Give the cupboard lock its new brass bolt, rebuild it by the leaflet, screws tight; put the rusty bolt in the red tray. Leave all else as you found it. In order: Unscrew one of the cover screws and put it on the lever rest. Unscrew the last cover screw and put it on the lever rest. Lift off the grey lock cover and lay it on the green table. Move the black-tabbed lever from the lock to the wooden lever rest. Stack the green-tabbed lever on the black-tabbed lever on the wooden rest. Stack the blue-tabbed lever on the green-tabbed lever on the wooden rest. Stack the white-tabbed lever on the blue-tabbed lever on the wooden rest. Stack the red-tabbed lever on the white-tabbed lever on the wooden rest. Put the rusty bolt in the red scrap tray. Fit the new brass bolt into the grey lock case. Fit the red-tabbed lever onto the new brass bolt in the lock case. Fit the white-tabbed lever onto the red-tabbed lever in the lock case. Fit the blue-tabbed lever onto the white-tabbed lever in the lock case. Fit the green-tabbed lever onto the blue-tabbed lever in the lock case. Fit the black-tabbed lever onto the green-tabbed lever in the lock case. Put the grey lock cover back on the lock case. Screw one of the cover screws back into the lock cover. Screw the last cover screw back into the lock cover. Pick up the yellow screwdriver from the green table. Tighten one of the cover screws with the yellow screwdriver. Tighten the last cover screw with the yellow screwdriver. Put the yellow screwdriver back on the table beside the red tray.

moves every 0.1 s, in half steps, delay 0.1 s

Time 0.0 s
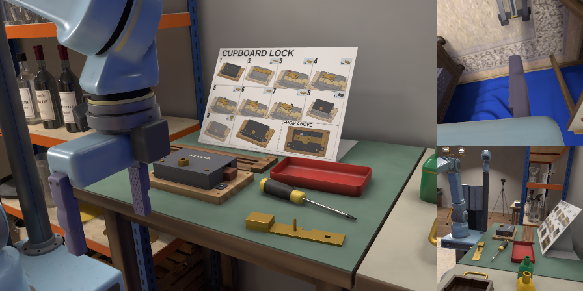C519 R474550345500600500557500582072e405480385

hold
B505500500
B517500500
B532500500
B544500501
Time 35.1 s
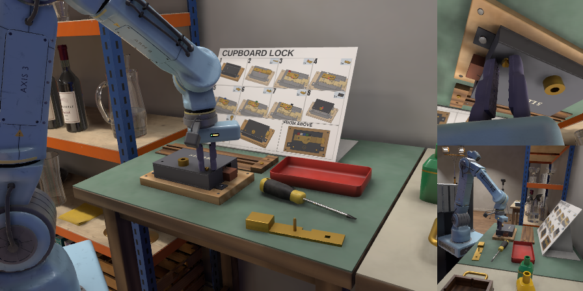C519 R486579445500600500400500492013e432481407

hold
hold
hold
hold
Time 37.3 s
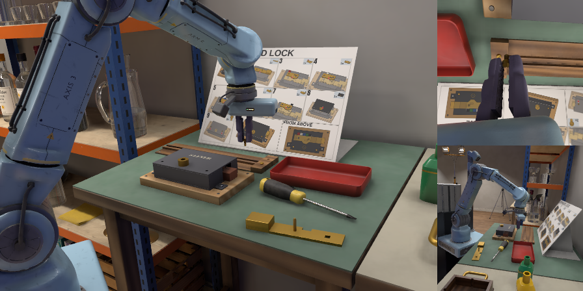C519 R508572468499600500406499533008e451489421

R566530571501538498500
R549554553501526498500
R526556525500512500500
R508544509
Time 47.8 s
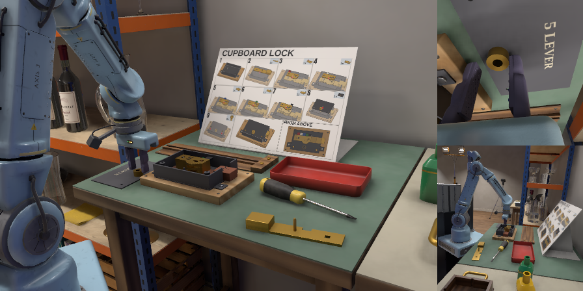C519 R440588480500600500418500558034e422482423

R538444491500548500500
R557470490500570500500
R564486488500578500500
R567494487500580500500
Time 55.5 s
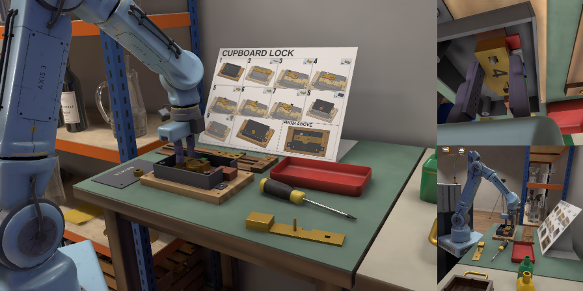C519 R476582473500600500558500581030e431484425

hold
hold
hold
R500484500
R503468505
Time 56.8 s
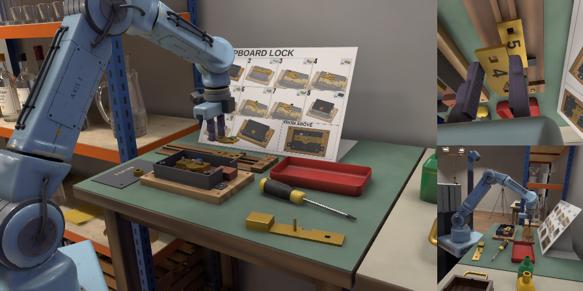C519 R496579500500600500558500581029e444496444

R505552510
R501534503
hold
hold
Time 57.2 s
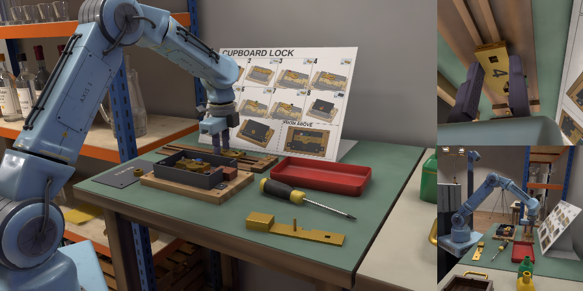C519 R497589503500600500558500581029e448501449

R500500500
hold
R500500500500500500510
R500500500500500500506
hold
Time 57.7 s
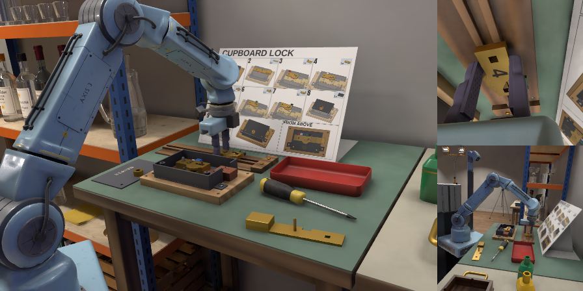C519 R497589503500600500558500581036e448501449

hold
R500498500
R500486500
R500470500500500500504
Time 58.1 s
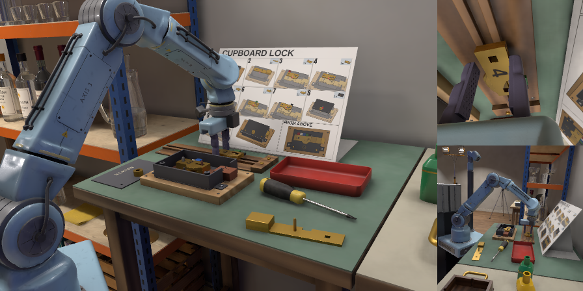C519 R497588503500600500558500581036e448501449

R494448492
R484436478
R465452450
R448478425
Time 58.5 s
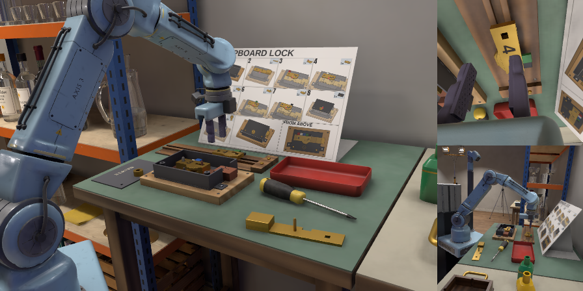C519 R495577499501600500558499581040e444497445

R437492414
R437498414
R441510419
R452522431
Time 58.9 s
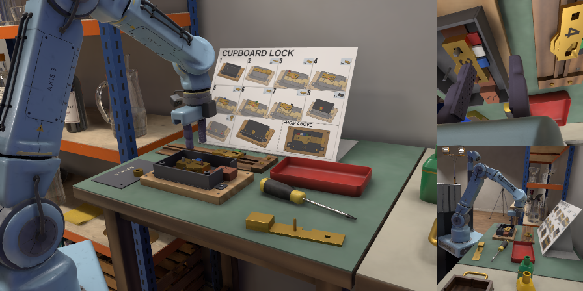C519 R481576481501600501558499581040e434486431

R473534460
R490538484
R499526497
R499510497
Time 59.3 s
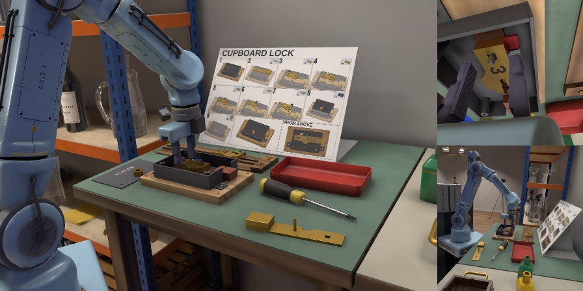C519 R476583473500600500558500581040e431484425

hold
R500500500
R500500500498500499461
hold
hold
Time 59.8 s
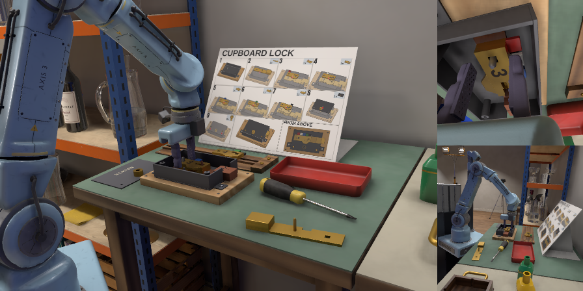C519 R476583473500600500558500581040e431484426

hold
hold
hold
hold
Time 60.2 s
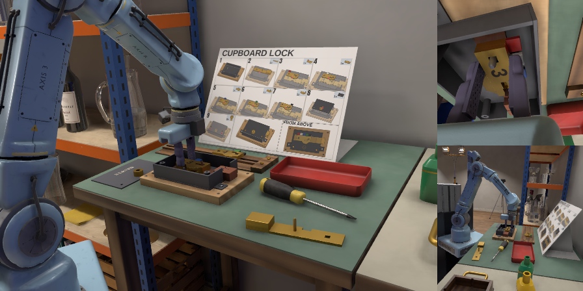C519 R476583473501600499558500581030e431484426

hold
R500478500
R503458505
R519454527
R541466557
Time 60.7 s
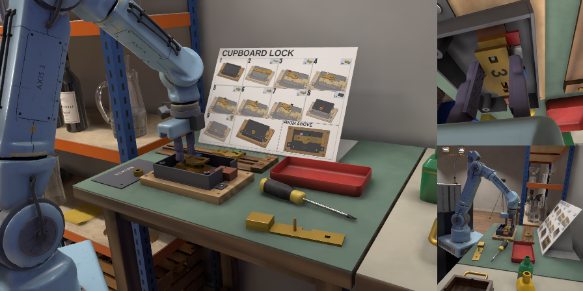C519 R476580473500600499558500581029e430483424

R559484581
R566498592
R567514594
R560524583
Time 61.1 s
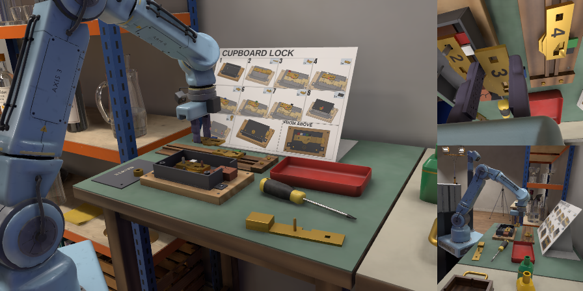C519 R488575489500600499558501581029e437489436

R543544557
R521558527
R508548509
R501532503
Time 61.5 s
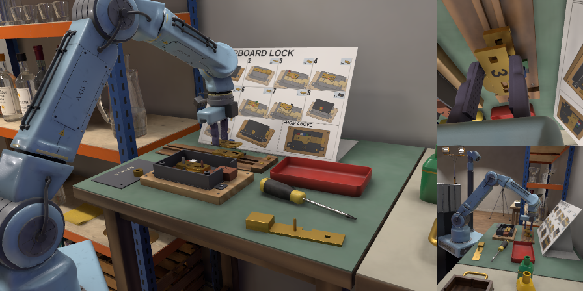C519 R497582502500600499558501581029e446499448

R498514499
R498504499
hold
hold
R500500500500500500510
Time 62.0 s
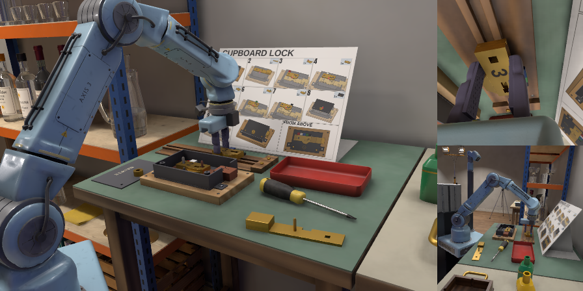C519 R497587503501600499558500581029e447501449

R500500500500500500506
hold
hold
hold
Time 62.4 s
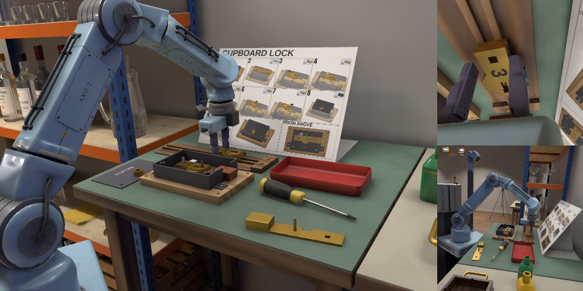C519 R497587503501600499558500581036e447501449

hold
R500492500
R501480503
R497462497500500500504
R488444486
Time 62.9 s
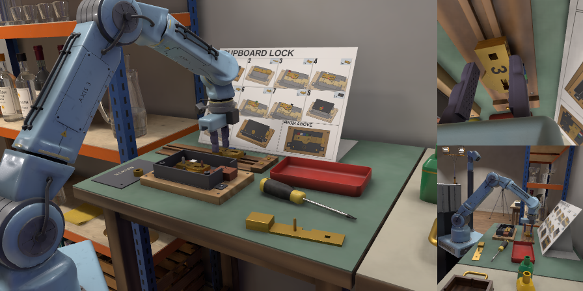C519 R497586503501600499558500581036e447500449

R469446465
R447470442
R433488425
R429496419
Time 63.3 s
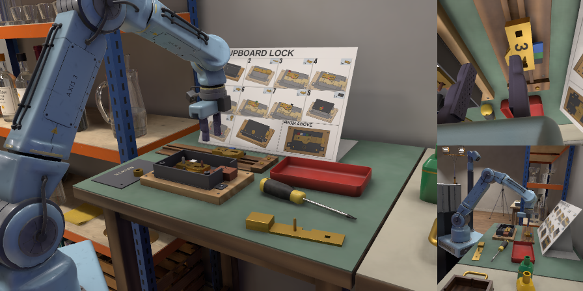C519 R492576497501600500558500581040e440493440

R433506427
R438516431
R455530449
R478546476
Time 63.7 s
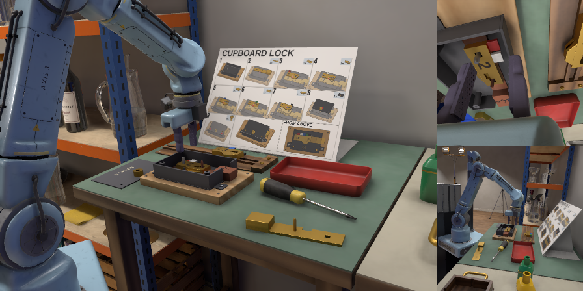C519 R476577479501600500558500581040e430484427

R495542496
R499522497
hold
R499500497
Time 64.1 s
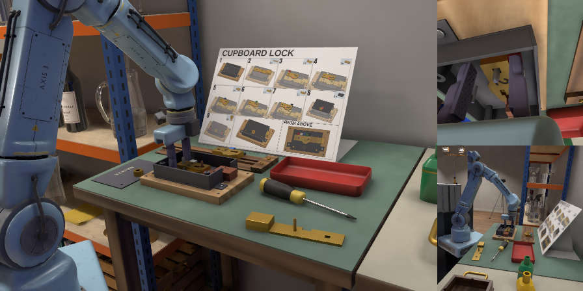C519 R473585476500600499558500581040e430484427

R500500500500500500461
hold
R500500500
hold
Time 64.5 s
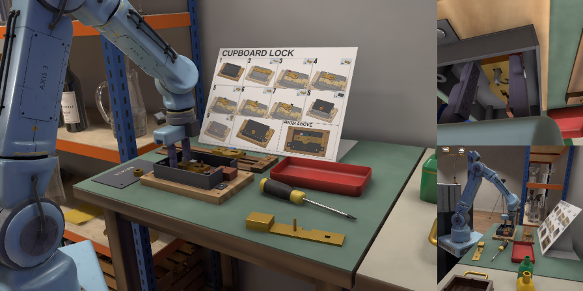C519 R473585475500600500558500581031e430484427

hold
hold
hold
hold
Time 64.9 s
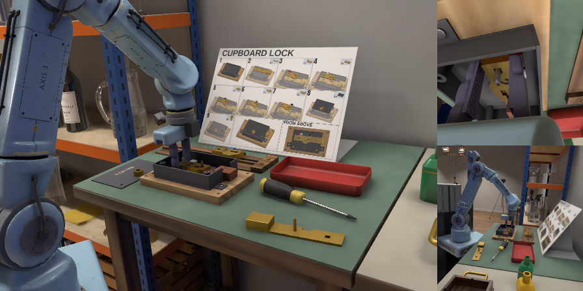C519 R473585475500600499558500581030e430484427

R500490500
R500480500
R500468500
R503462505
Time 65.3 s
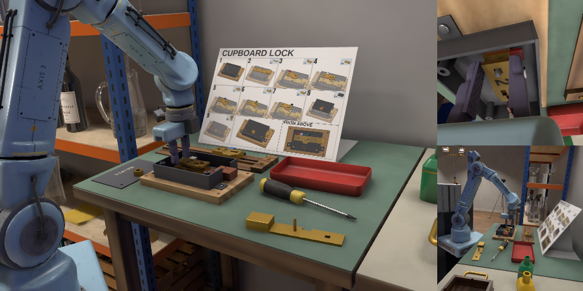C519 R473582475500600500558500581029e429484426

R519464527
R539470556
R556484578
R565496589
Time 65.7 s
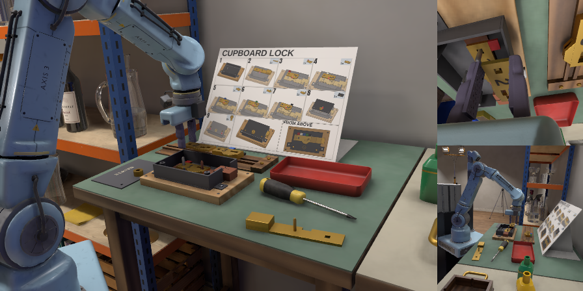C519 R479575484500600499558500581029e430485428

R566510592
R562520584
R544540560
R524554530
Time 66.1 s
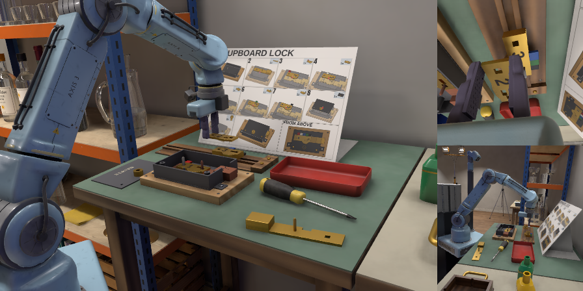C519 R492577502500600499558501581029e441495444

R509546513
R501530503
R499514497
hold
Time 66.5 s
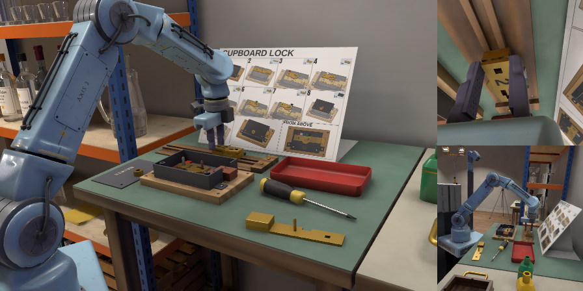C519 R494586505500600500558500581029e445500450

hold
R500500500500500500510
R500500500500500500506
hold
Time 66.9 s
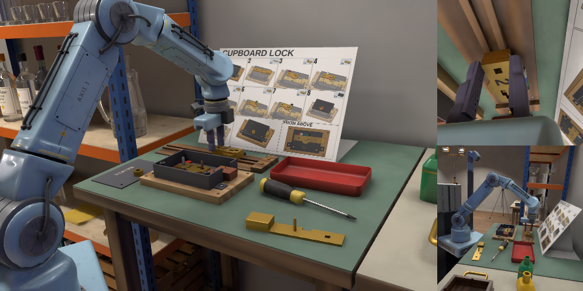C519 R494586505500600500558500581030e446500450

hold
R500496500
R501486503
R500472500500500500504
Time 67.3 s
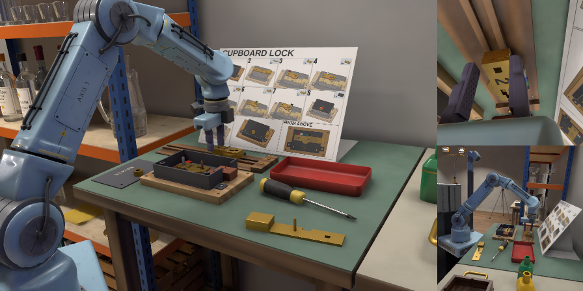C519 R494586505500600500558500581036e445500450

R493458487
R484448470
R470460442
R458482418
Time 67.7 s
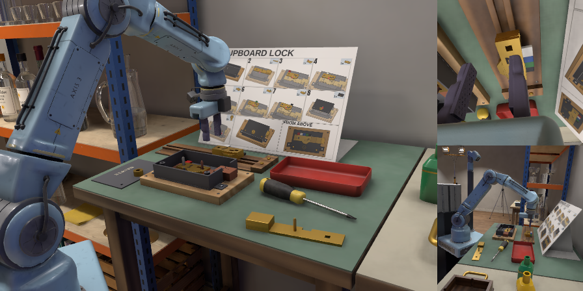C519 R491576500501600500558500581040e443496446

R453496408
R452502410
R455510415
R462524426
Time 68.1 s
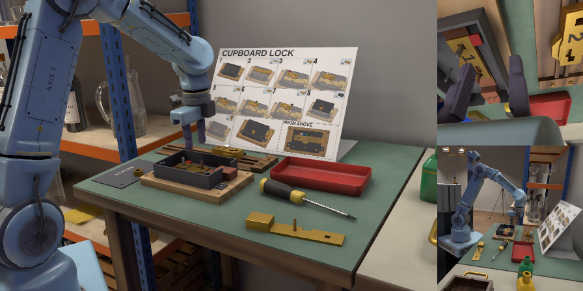C519 R483576483501600500558500581040e434486431

R476544455
R492554485
R498538499
R499512497
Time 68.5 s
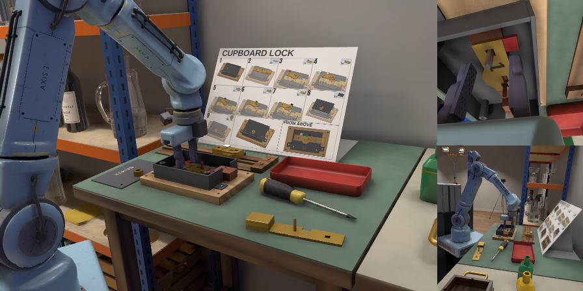C519 R477585473500600500558500581040e432484427

hold
R500500500
R500500500500500500461
hold
hold
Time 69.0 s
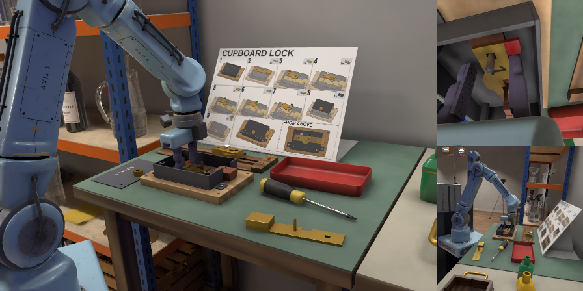C519 R477586472500600500558500581040e432485427

hold
hold
hold
hold
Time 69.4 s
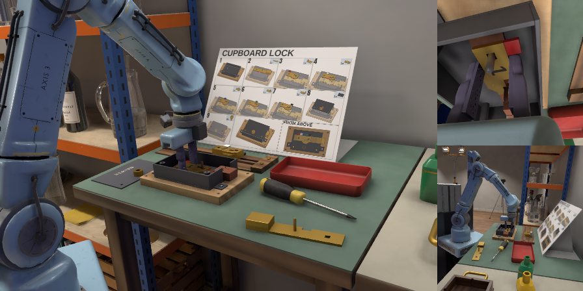C519 R477586472500600500558500581030e432485427

hold
R500490500
R500476500
R500462500
R503456505
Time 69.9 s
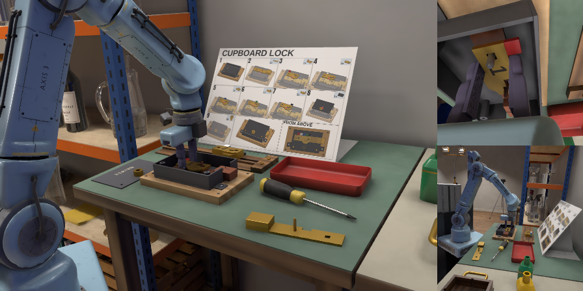C519 R477583472500600500558500581029e431484426

R519460527
R538468554
R552486575
R563496588
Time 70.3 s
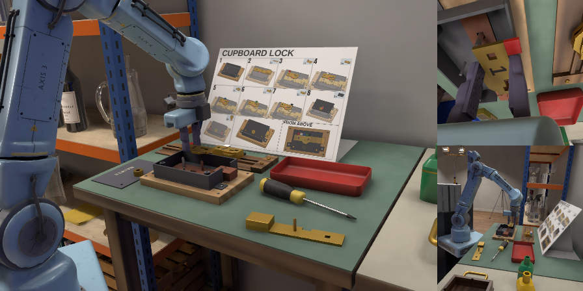C519 R481575478500600500558500581029e432485427

R566508592
R562516584
R544532560
R527548535
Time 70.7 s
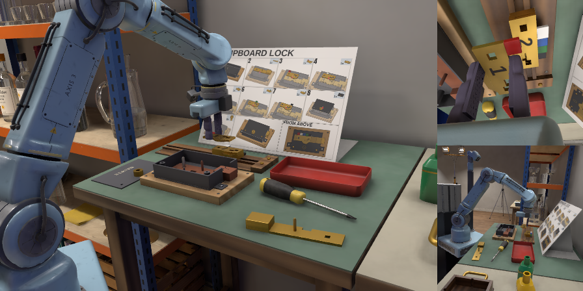C519 R494576497500600499558501581029e443495443

R510542514
R503528503
R499514497
hold
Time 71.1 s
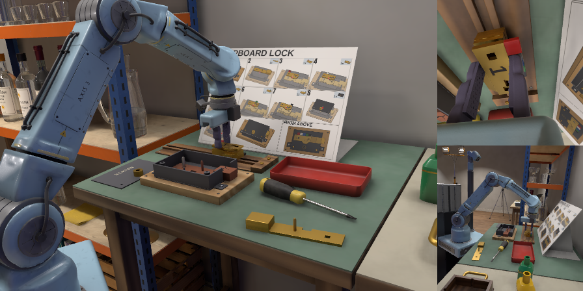C519 R498584502500600500558500581029e447500448

hold
hold
R500500500500500500510
R500500500500500500506
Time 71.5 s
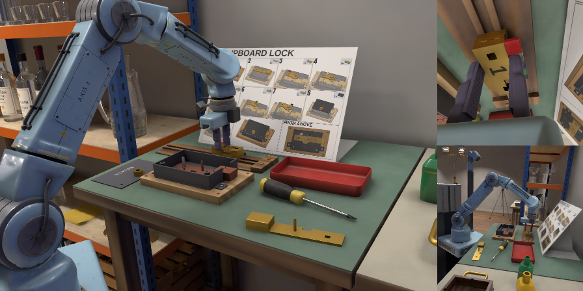C519 R498585502500600500558500581029e447500449

hold
hold
R500498500
R502484501
